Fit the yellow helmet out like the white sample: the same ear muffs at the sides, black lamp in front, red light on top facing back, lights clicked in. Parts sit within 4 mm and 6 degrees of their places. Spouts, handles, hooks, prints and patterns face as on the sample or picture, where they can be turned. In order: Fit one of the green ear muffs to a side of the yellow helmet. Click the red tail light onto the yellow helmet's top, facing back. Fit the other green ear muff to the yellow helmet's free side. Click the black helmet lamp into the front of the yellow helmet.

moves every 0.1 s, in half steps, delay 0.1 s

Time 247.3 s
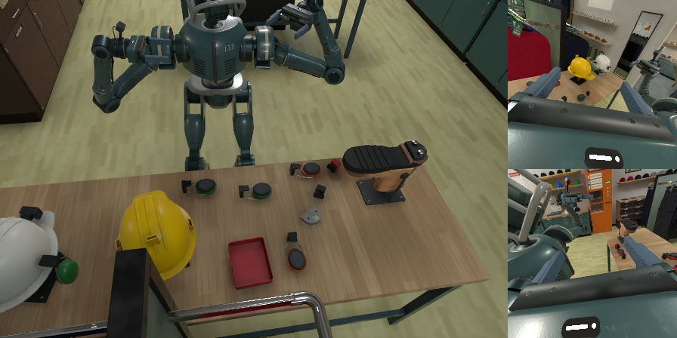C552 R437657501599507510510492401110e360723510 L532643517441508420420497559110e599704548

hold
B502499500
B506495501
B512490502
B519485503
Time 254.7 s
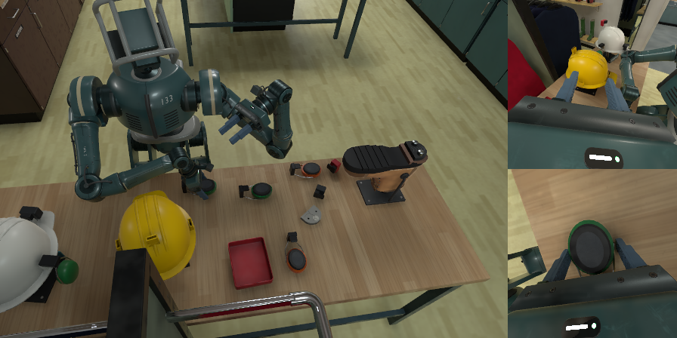C552 R465770434534594505516500401075e378724401 L489673416427532440443519580051e538729460

R500500500500500500490
R500500500500500500490
R500500500500500500490
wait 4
R500470500
R500444500502504500500
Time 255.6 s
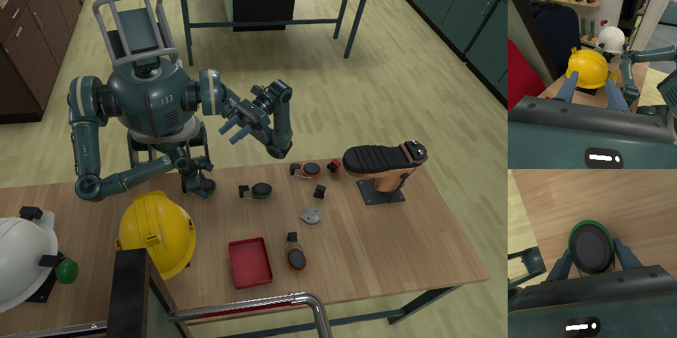C552 R465770434533594505516500401074e378724401 L489673416427532440443519580051e538729460

R500442500510514500500
R498462500517526503500
R500470498519532505500
R502472498521534505500
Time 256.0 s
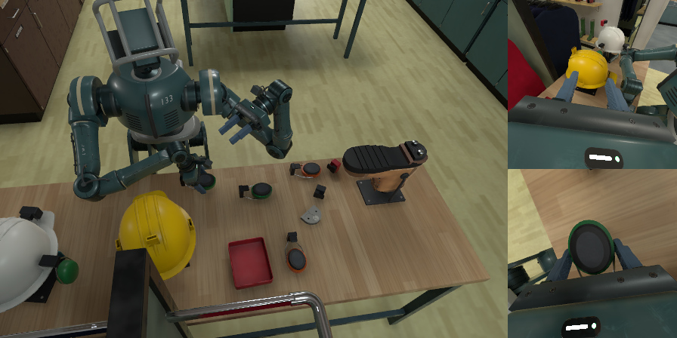C552 R465759434533594509500509400074e379721400 L489673416427532440443519580051e537729460

R503472495521534505500
R503472495519534505500
R503470493519532505500
R503470491521532503500
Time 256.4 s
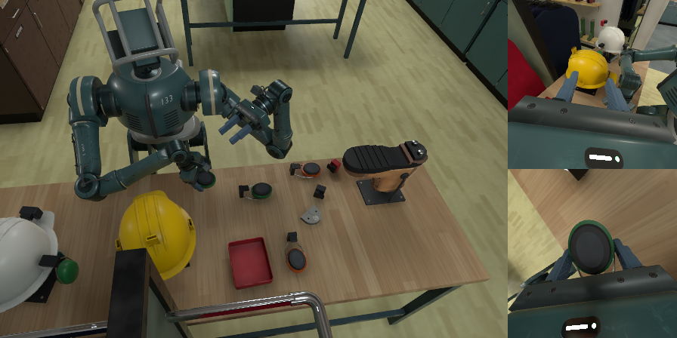C552 R466753433533593514475523406074e380721400 L489673416427532440443519580051e537729460

R503472491521532505500
R505470491519534505500
R506468489519534505500
R506468487519532505500
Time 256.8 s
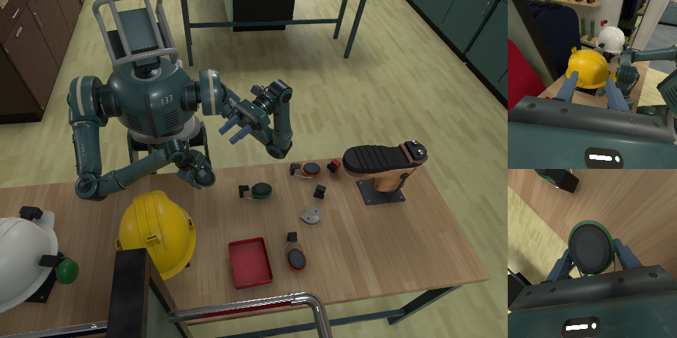C552 R467747431534592519452535419074e381721400 L489673416427532440443519580051e538729460

R506468487519532503500
R508466487521534503500
R508468485521534505500
R508468485519532505500e509500503
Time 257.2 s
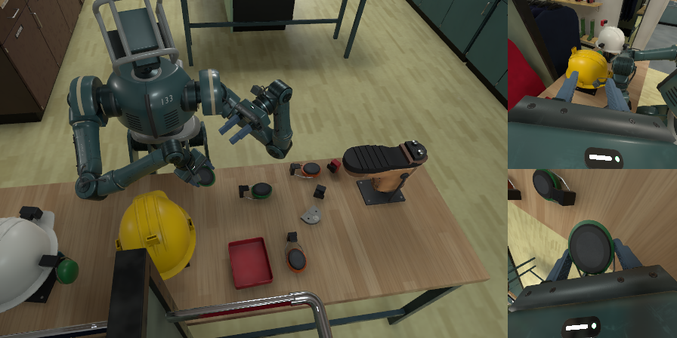C552 R468740428537590524434543439074e381720400 L489673416427532440443519580051e538729460

R508466485519532505500
R508466485521532505500
R507466481521534505500
R509466480519534503500
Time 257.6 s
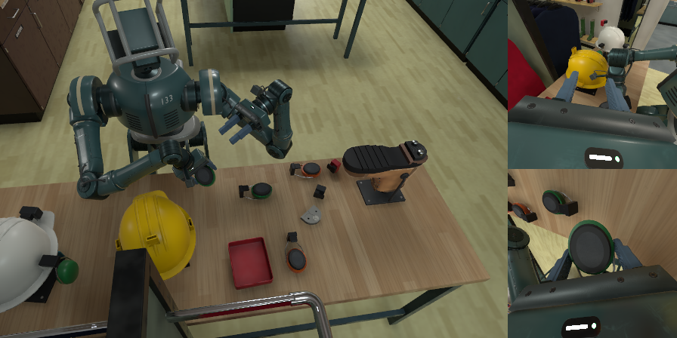C552 R470734425539588528422547460074e382720400 L489673416427532440443519580051e537729460

R509466482519532503500
R509466482519532505500
R509466480519532505500
R511464480521534505500
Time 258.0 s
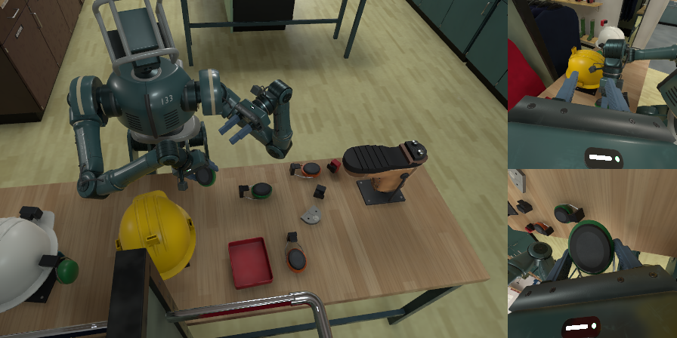C552 R472726420544585529413548490074e384717400 L489673416427532440443519580051e537729460

R509464480521534503500
R509464478519534505500
R509466478519532505500
R511466478519532505500
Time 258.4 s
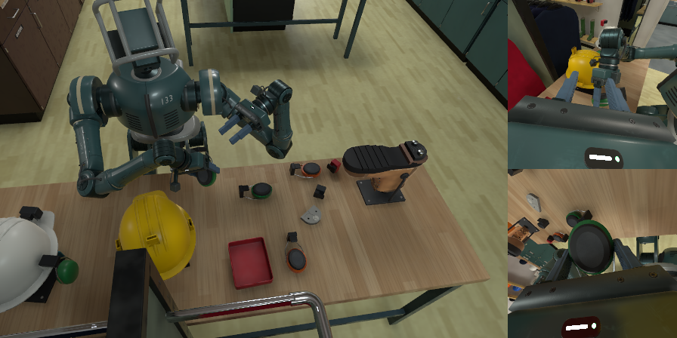C552 R474719416548582530413545518074e385714399 L489673416427532440443519580051e537729460

R511466478521534503500
R511464478521534503500
R511464478521532505500e510490500
R511466480519532505500
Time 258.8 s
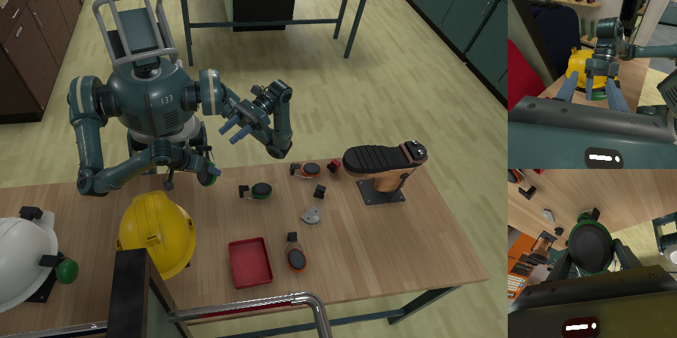C552 R476711411554579530419538545074e386711399 L489673416427532440443519580051e537729460

R509466478519532505500
R509464478519534505500
R509466478519534505500
R511466478519532503500
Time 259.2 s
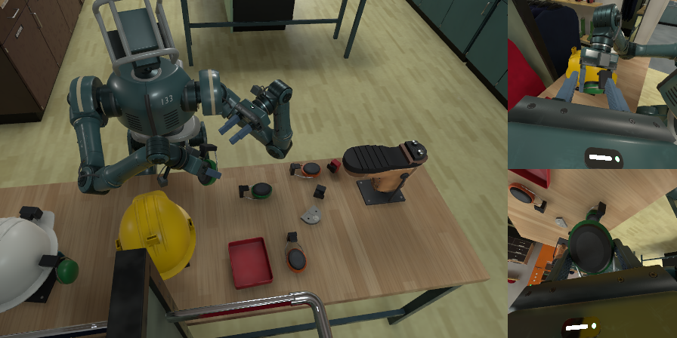C552 R478704406558577527432527568074e388707398 L489673416427532440443519580051e538729460

R509472480516526501500
R506478487512520502500
R505488493506512501500
R504494497502506502500
